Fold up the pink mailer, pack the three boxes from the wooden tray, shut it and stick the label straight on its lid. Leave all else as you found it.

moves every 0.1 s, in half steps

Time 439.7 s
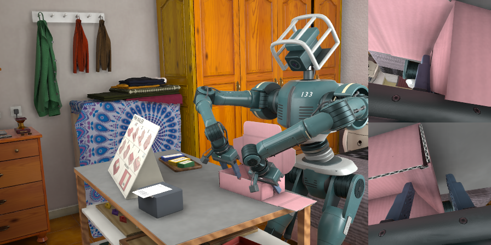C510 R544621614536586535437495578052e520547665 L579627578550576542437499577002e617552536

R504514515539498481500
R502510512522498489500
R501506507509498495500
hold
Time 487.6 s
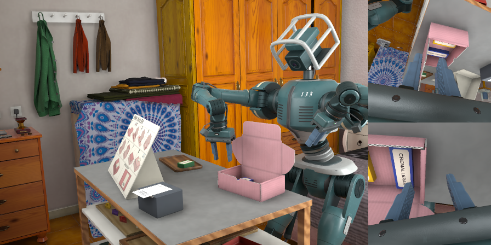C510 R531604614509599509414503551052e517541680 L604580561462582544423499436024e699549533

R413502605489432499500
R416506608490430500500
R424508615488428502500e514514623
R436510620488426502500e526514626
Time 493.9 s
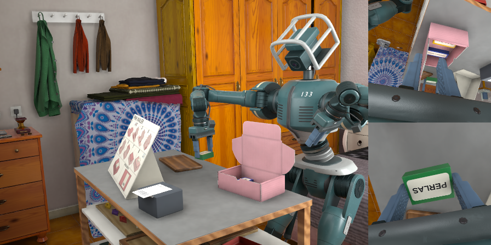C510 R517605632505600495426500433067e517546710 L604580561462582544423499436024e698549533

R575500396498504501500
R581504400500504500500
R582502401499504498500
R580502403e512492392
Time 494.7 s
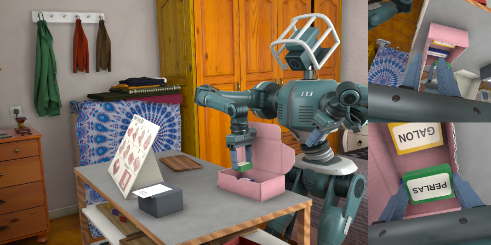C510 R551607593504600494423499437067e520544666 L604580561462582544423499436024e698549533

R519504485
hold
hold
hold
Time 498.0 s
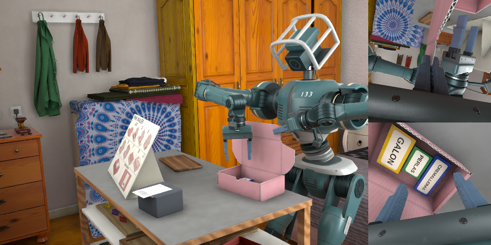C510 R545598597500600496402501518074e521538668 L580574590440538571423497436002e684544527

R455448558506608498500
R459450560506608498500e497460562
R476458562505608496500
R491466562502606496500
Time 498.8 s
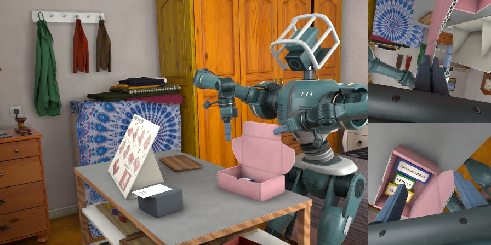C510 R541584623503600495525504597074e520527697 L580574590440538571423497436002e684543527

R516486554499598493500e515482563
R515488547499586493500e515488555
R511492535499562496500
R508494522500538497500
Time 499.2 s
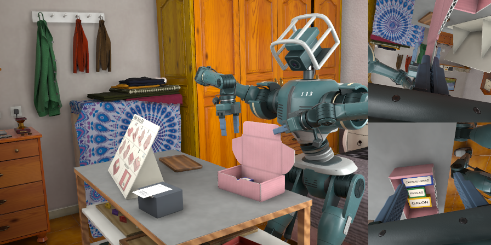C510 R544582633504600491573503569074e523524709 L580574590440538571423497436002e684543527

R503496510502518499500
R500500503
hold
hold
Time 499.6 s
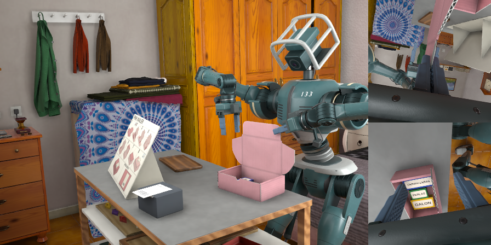C510 R544581633504600492576503565074e524524711 L580574590440538571423497436002e684543527

R503514495500500500460
R508530491500500500460
R511536488500500500460
R511532491500500500460
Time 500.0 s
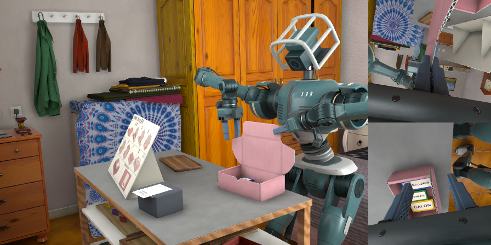C510 R546588631504600492576503565051e522525708 L580574590440538571423497436002e684543527

R506518495500500500460
R502506499500500500460
R500500500500500500463
hold
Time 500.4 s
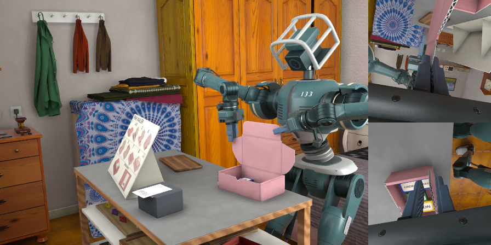C510 R546589631503600492576502565015e522525706 L580574590440538571423497436002e684543527

hold
L500500500502500499500
L497500500506500492500
L495500497515500480500
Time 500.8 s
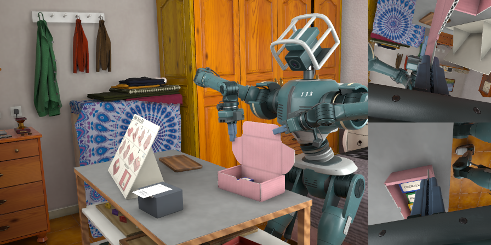C510 R546589631503600492576502565002e522525707 L580574590442538572423503436002e684543527

L492502494528500464500
L488504492540500448500
L485508489550500435500
L485512489557500427500
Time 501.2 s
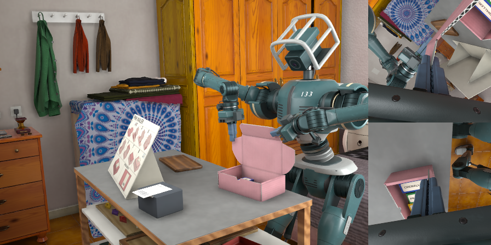C510 R546589631504600493576502565002e522525706 L577575588456532584435552446002e675542525

L487516490560500425500
L488518492560502425500e440504493
R499500498498500501500 L492518494555502431500
L495516497545502442500
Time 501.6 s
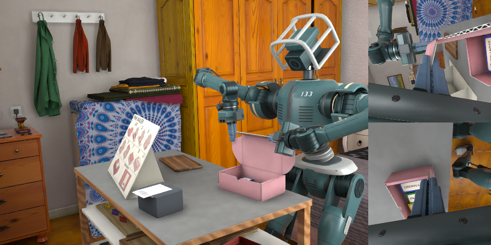C510 R546589631504600492576502565002e522525706 L574579586468513594475594479002e663544524

R500500500 L498510501532502458500
L501506502521502472500
L501502502
hold
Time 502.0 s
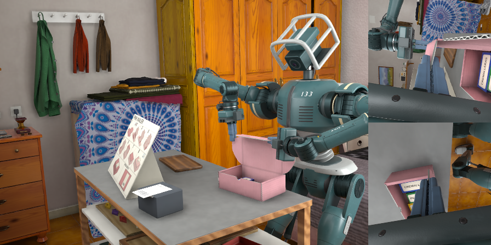C510 R546589631504600492576502565002e522525707 L574580586469506595491599491002e659546523

L501496502495502507500
L503494503487502516500
L504488505474502532500
L507486505463502546500
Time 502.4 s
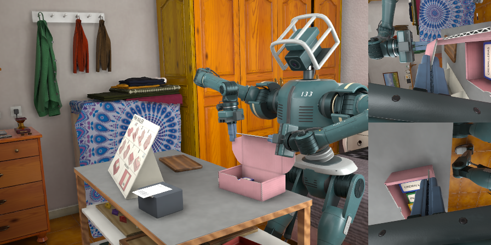C510 R546589631504600492576502565002e522526707 L574578586467515593473593476002e662544523

L508484506458504553500
L508486506460504552500
L508490506469502538500
L504494505482502522500e515488503
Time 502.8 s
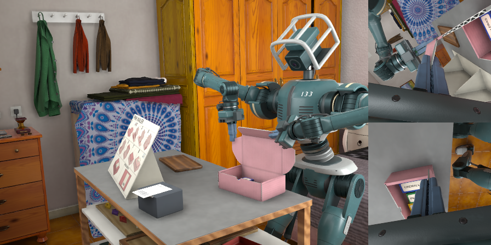C510 R546589631504600492576502565002e522525707 L576576587460527588446570453002e669542524

L503498503490502510500
L501500502497502503500
L501500502
hold
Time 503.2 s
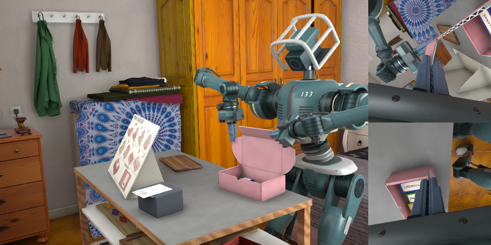C510 R546589631504600492576502565002e522525707 L576576587460528587443567452002e670541525

L501500502500502500540
L503498500494502508540
L509494492484502516540
L526484466475504520533
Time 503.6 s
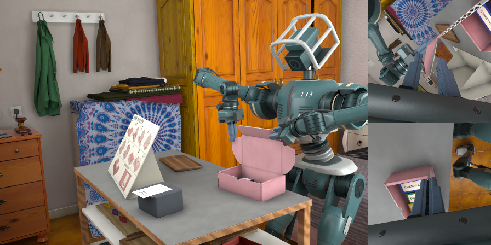C510 R546589631503600492576502565002e522525706 L578574586459532585438558448029e672541525

L542480444463506521500
L541498456440514503500
L533520478419522484500
L527532486408524477500e458402522
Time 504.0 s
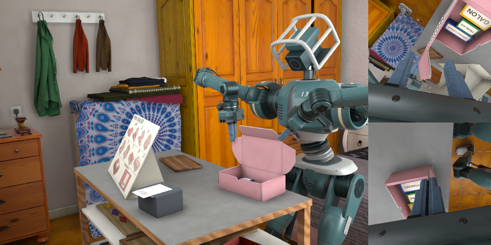C510 R546589631503600492576503565002e522525706 L586575578469570565430529435048e678534528

L525534487408522477500
L525530487416520476500
L522526489428518479500
L515518493447512486500
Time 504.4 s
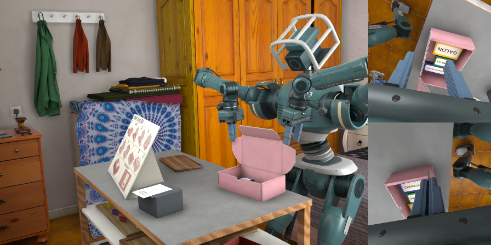C510 R546589631503600492576502565002e522525706 L591581575489598516423502437048e666512536

L512512495467508491500
L506506498485504494500
hold
hold
hold
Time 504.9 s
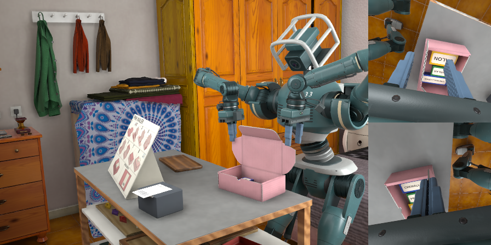C510 R546589631503600492576502565002e522525706 L592582575493600506421498438048e661506540

L501514502500498500460
L503526503502496499460
L505532503502494499460
L505530503502494499467
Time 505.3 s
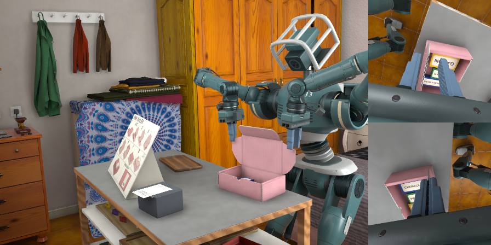C510 R546589631503600492576502565002e522525706 L593587575493600506423499436024e660507539

L503518503
R499500498499498498500 L500504500500502500500
R496500495500488497500 L496500498500510500500
R491500489500472497500 L491500495500522500500e493502498
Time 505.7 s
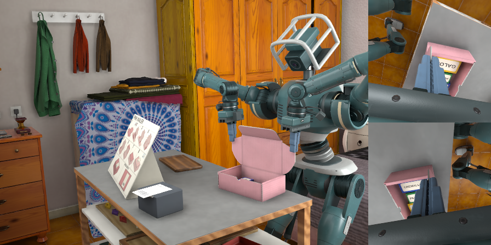C510 R546589631504600493573502568002e522526706 L593589576494600507422499438002e659508539

R488500482500452497500 L482500491500542500500
R487500477500434497500 L475500489500560500500
R489500471500424497500e492506465 L470500489500570500500
R492500468500420497500 L465500490500574500500
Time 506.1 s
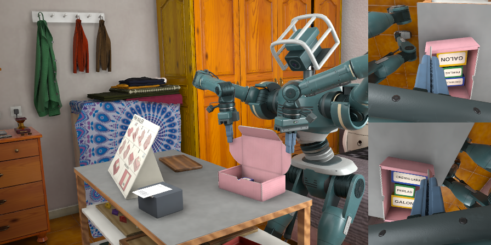C510 R543589626508600497536500593002e520528700 L588589573497600509404500474002e654511536

R495502465502418493500 L462500495502576499500
R495506463504418489500 L460502499503578497500
R498508460504420483500 L460504502507578496500
R501512460505424478500 L459506503509576495500
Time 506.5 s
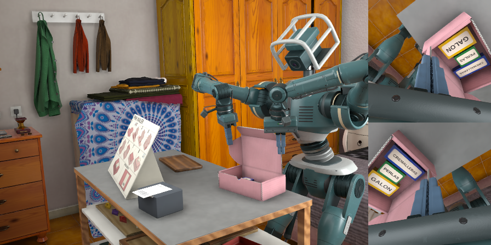C510 R542590618513599506475497597002e518531688 L580590573507599513405502531002e643517535

R497522461511430463500 L458508506512574495500e437524508
R489532462519442451500 L458512506516570494500e436526511
R483544470527466444500 L457520499522558489500
R479552478534486444500 L458526493527546483500
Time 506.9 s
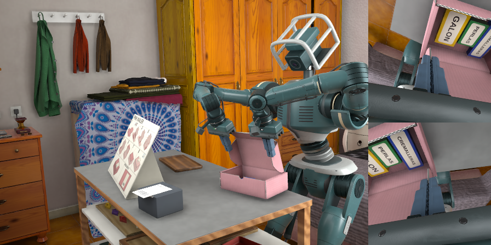C510 R539595610536589527437502578002e519542670 L572593574526594522433501574002e627525537

R481552487533496455500e525560420 L461534488529530476500
R489542493524500470500e524540438 L466540481531514469500
R495530497513500484500e517524460 L475540482529504469500
R496516498503500497500 L487528490523500471500
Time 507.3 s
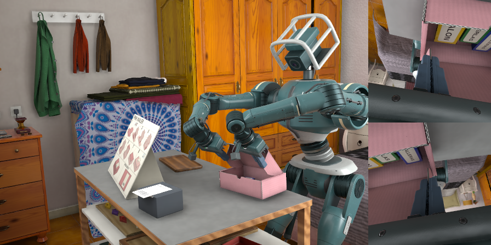C510 R537602608559568544437504577002e524552655 L564602571549579537444496583002e611540542

L496514498518498478500
L501506502511498485500
L504500502507500489500
hold
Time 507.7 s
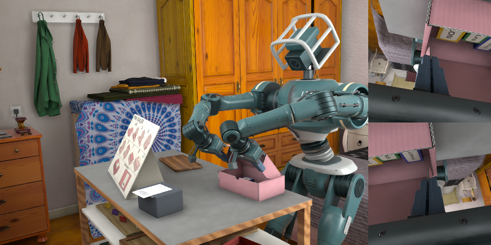C510 R536603608559567545437504577002e525553654 L564604570555573541444496582002e607545545

hold
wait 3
R496502495
hold
hold
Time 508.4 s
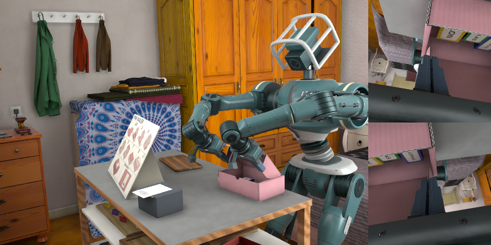C510 R536603608559567545437504577002e525553654 L564604570555573541444496582002e607545545

L503500503505500493540
L503500503505500493540
L501500502505500493540
L500502500503500497540
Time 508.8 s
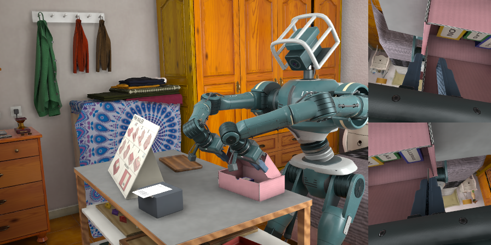C510 R536602607558569544437503577002e525552654 L564604571557571542444496582029e606546545

L500502500502500499540
L500500500502500499540
L499500498500500500540
L499500498500500500540
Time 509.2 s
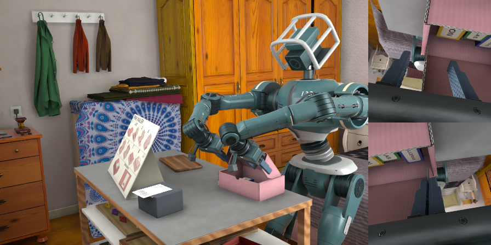C510 R536602607558569544437503577002e525552654 L564604571557570543444495582065e606546545

L500500500499500498540
L500500500499500498540
L500500500500500500532
hold
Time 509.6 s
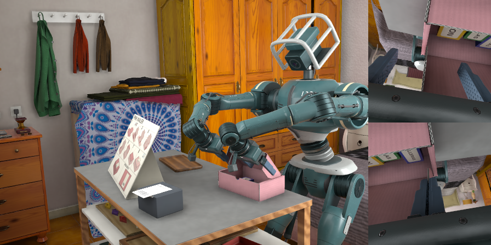C510 R536602607558569544437503577002e525552654 L564604571557570543444496582101e606546546

L499500498
hold
hold
L492504491496498501500
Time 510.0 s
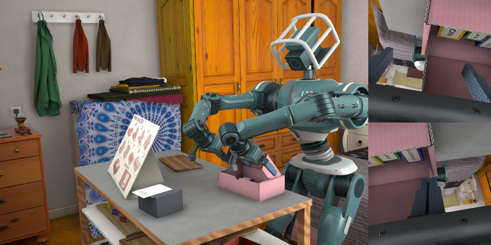C510 R536602607558569544437503577002e525552654 L564604571557570542443496582110e606546546

L485506479491494508500
L501504455491488520500
L528498433494484536500
L552492421498482548500
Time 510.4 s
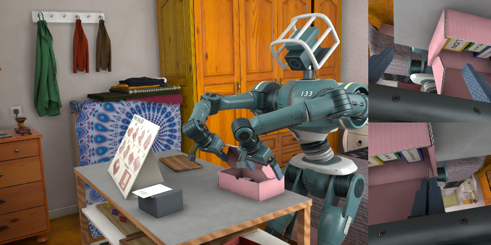C510 R536602607558569544437504577002e525552654 L567604559537582543437489577110e616542538

L564486429501480554500
L564478471502482558500
L561470520503488560500
L555468551503492560500
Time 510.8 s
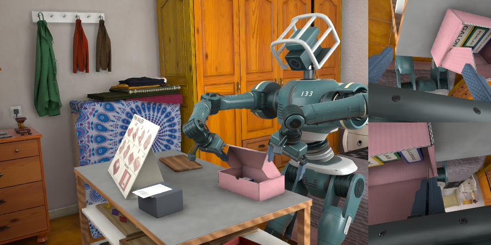C510 R536602607558569544437503577002e525552654 L580598556493589546440460569110e654540524

L543470568506492560500
L521478579506494555500
L478496580510496534500e518506503
L444514577511500514500
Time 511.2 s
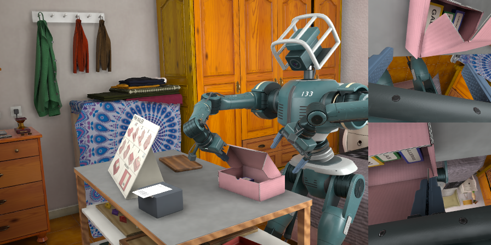C510 R536602607557569544437503577002e525552654 L581595572463579549454439564110e675544525

L432522572509500505500
L440520562508500504500
L457514546505500503500
L473512527
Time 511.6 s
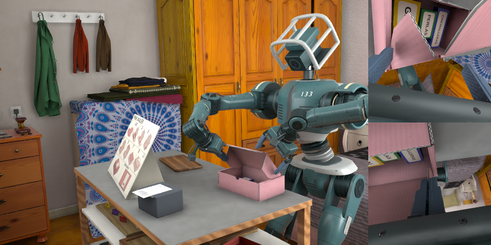C510 R536602607558569544437503578002e525552654 L569599584460575553456434561110e659543524

L485518510501500502500
L493526501
L496528498
L496526498
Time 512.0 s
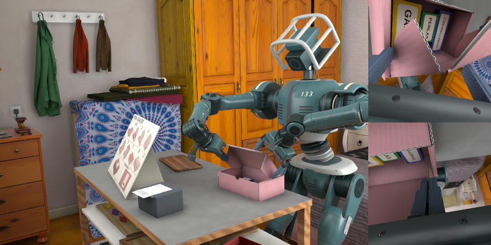C510 R536602607558569544437504577002e525552654 L568603585460575553457434561109e656544524

hold
hold
R499508498498500501510
hold
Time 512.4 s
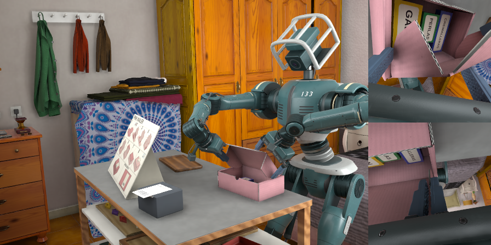C510 R536603607557569544437504577011e525552654 L568603585460575552456434562109e655544524

hold
L500516500
hold
R489502493498504504500
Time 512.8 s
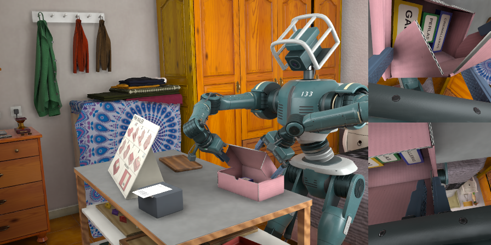C510 R536603607557570543437504578012e524552655 L567603585460575552457434562109e656544524

R474506488498506510500
R468500480482510522500
R468490474461514535500
R473476468443514542500
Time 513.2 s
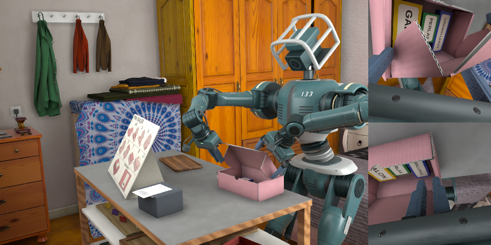C510 R529602603544587522443508582012e522547661 L567603584460575552457434562109e656544524

R481466458432512546500
R500454443426508546500
R520444427421502542500
R530442423425498538500e499470555
